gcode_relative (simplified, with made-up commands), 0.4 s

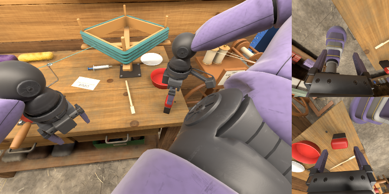R 190 -341 108, 0 1 -100, -35 94 1, 68. L 325 -41 128, 0 0 -100, 0 -100 0, 68. Head -51 51. Camera 85 -62 434, 40 -49 -78, -77 -63 0

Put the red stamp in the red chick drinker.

T1 G91 G1 X-0.9 Y-1.1 Z-0.7 A-0.1 B0.3 C0.0 S68.0
T2 G91 G1 X0.2 Y0.2 Z-0.1
